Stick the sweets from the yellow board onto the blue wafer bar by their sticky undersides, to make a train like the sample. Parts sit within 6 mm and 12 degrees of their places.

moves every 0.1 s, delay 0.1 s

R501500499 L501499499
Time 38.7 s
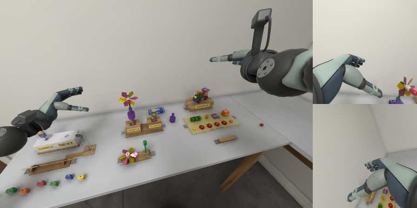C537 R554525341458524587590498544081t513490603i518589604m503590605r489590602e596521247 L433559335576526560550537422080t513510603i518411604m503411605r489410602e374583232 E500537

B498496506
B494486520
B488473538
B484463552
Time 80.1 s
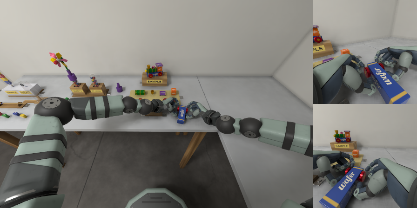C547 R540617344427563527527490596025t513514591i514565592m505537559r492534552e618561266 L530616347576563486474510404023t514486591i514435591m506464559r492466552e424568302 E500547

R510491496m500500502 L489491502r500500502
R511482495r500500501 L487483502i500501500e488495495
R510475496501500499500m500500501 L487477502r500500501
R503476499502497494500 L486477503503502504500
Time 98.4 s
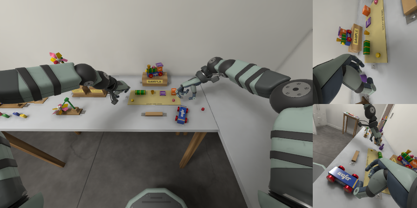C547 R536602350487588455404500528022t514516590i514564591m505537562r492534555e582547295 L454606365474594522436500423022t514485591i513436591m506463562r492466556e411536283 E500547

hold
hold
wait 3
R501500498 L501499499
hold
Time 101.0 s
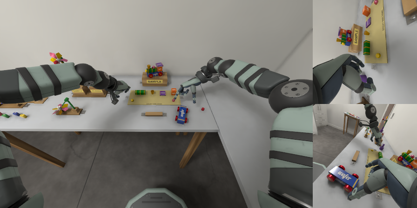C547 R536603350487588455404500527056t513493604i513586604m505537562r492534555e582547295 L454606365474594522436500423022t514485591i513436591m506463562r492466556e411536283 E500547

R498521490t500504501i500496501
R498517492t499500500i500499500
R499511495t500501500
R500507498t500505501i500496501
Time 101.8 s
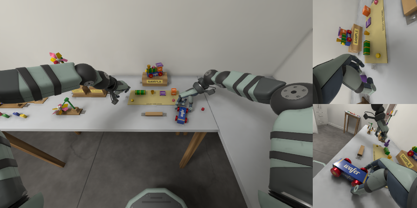C547 R535614346487588455404500527039t513504606i513573606m505537561r492534554e584549295 L454606365474594522436500423022t514485591i513436591m506463562r492466556e411536283 E500547

hold
Rt500499500i500499500
R500500499t500504500i500495500
Rt500504500
Ri500495500
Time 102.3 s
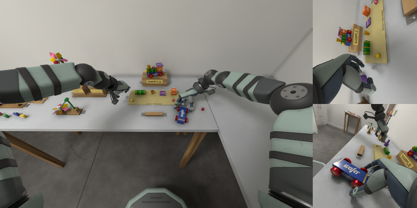C547 R535615346487588455404500527046t513499605i513577605m505537562r492534556e584549295 L454606365474594522436500423022t514485591i513436591m506463562r492466556e411536283 E500547

Rt500503500i500495500
Rt500503500i500495500
Rt500503500i500495500
Rt500503500i500495500
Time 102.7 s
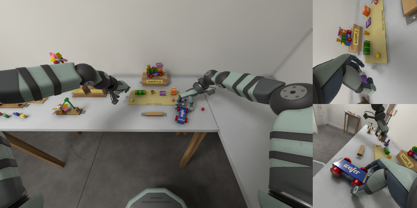C547 R535615346487588455404500527038t513503605i513571605m505537562r492534556e584550295 L454606365474594522436500423022t514485591i513436591m506463562r492466556e411536283 E500547

Rt500503500i500495500
Rt500503500i500495500
Rt500503500i500495500
Rt500499500i500499500
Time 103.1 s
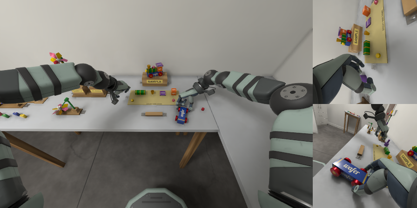C547 R535615346487588455404500527032t513507605i513565606m505537562r492534556e584549295 L454606365474594522436500423022t514485591i513436591m506463562r492466556e411536283 E500547

Rt500505500i500495499m500500499r500500499
Rt501511499i501490498m500500497r500500497
Rt500517498i501485497
Rm500500497r500500498
Rt501517498i502483497m500500497r500500498
Rr500500498
Rm500500497r500500498
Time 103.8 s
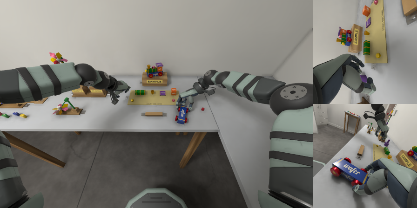C547 R535615346487588455404500527029t512508605i513564605m505537558r492534552e584549295 L454606365474594522436500423022t514485591i513436591m506463562r492466556e411536283 E500547

Rr500500498
Rm500500498r500500498
Rm500500498r500501498
Rm500500498r500501498
hold
Rm500501498r500501499
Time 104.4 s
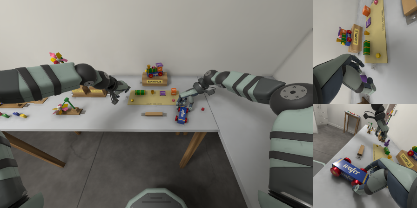C547 R535615346487588455404500527029t513508605i513563605m506537554r492535548e584549295 L454606365474594522436500423022t514485591i513436591m506463562r492466556e411536283 E500547

Rm500501499
Rt501516498i501484496r500501499
Rt500508500i500492499
Rt500499500i501500500m500499501r500499500
Ri501501500r500499501
hold
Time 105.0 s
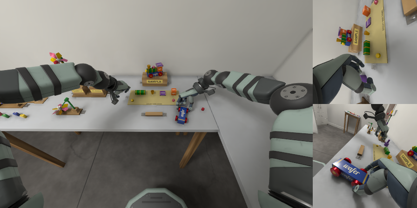C547 R535615346487588455404500527031t512507605i513564606m506538553r492536547e584549295 L454606365474594522436500423022t514485591i513436591m506463562r492466556e411536283 E500547

Rt500499500i500501500
Ri500501500
Rt500495500i500506500m500500501r500500501
Rt500493500i499511500m500500504r500499504
Rt500491500i499513500m500500505r500499505
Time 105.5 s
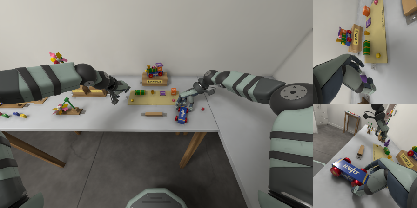C547 R535615346487588455404500527037t512503605i514569606m506537554r492535548e584549295 L454606365474594522436500423022t514485591i513436591m506463562r492466556e411536283 E500547

Rt500492500i499511500m500500505r500499505
Rt500496500m500500505r500500504
Rt501500500
R498499492t500502500
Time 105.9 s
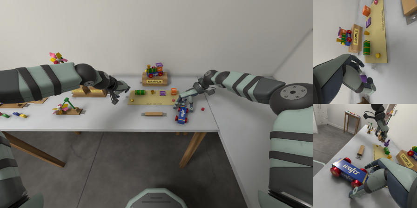C547 R535615346487588455404500527052t512495605i512582606m506537561r492534554e584549295 L454606365474594522436500423022t514485591i513436591m506463562r492466556e411536283 E500547

R496499483
R495498477
R495498474
R495498476
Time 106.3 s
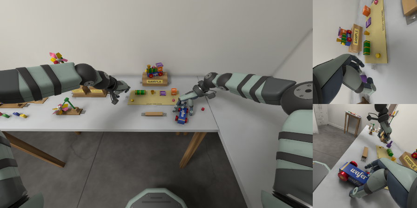C547 R534614339487588455404500527050t513497605i512582606m506537562r492534555e587546292 L454606365474594522436500423022t514485591i513436591m506463562r492466556e411536283 E500547

R495498479
R496499485
R498499490
R499499494
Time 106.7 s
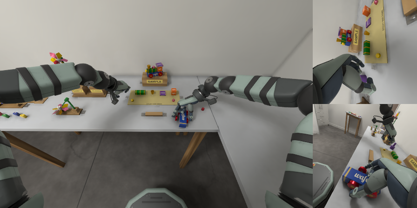C547 R532614332487588455404500527050t513497605i512582606m506537562r492534555e590542288 L454606365474594522436500423022t514485591i513436591m506463562r492466556e411536283 E500547

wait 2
Ri500501500
R500500499t500503500i500498500
R500501499t500504500i500497500
Rt500504500
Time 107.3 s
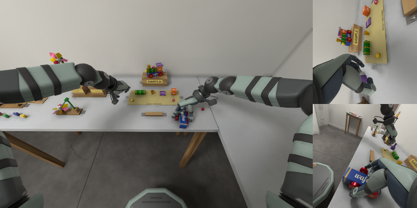C547 R532614331487588455404500527048t513498605i512581606m506537562r492534555e590541287 L454606365474594522436500423022t514485591i513436591m506463562r492466556e411536283 E500547

Rt500504500i500497500
Rt500504500i500497500
Ri500497500
Rt500499500i500497500
Rt500498500i500497500
hold
Ri500497500
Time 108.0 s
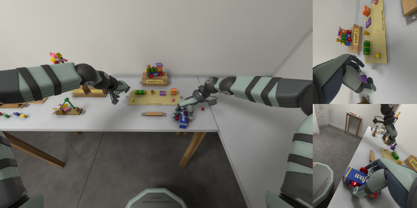C547 R532614331487588455404500527042t513502605i513575606m506537562r492534555e590541288 L454606365474594522436500423022t514485591i513436591m506463562r492466556e411536283 E500547

Rt500499500
Ri500497500
Ri500497500
Rt500499500
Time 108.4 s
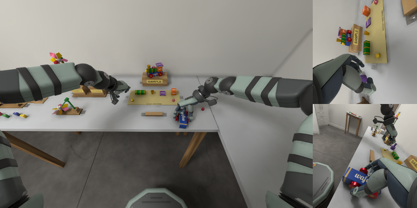C547 R532614331487588455404499527041t513500605i513572606m506537562r492534555e590541288 L454606365474594522436500423022t514485591i513436591m506463562r492466556e411536283 E500547

Ri500497500
Ri500497500
Rt500499500i500496500
Ri500496500
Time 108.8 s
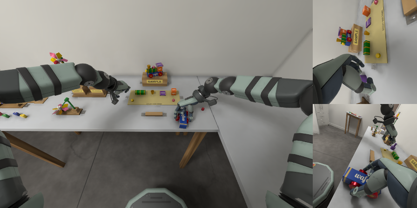C547 R532614331487588455404500527040t513500605i513568606m506537562r492534555e590541288 L454606365474594522436500423022t514485591i513436591m506463562r492466556e411536283 E500547

Ri500495500
Rt500499500i500494500
Ri500493500
Ri500493500
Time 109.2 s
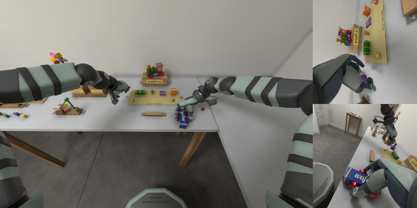C547 R532614331487588455404500527038t512499605i513563606m506537562r492534555e590541288 L454606365474594522436500423022t514485591i513436591m506463562r492466556e411536283 E500547

Rt500501500i500496499
Rt500506501i501493498r500500499
Rt501513501i502488497m500500497r500500498
Rt501516501i502485496r500500497
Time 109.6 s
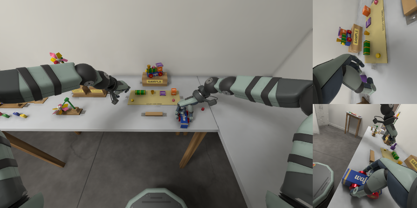C547 R532614331487588455404500527035t512500605i513558605m506537562r492534555e590541288 L454606365474594522436500423022t514485591i513436591m506463562r492466556e411536283 E500547

hold
Rt501517500m500500497r500500498
Rr500500498
Rm500500497r500500498
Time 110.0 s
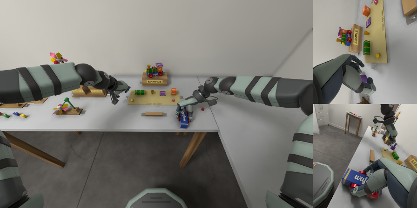C547 R532614331487588455404500527034t513500605i513556605m506537558r492534552e590541288 L454606365474594522436500423022t514485591i513436591m506463562r492466556e411536283 E500547

Rt500516500i502486496m500500497r500500498
Rr500500498
Rm500500498r500501498
Rm500501498r500501498
hold
Rr500501499
Rr500501499
Rr500501499
hold
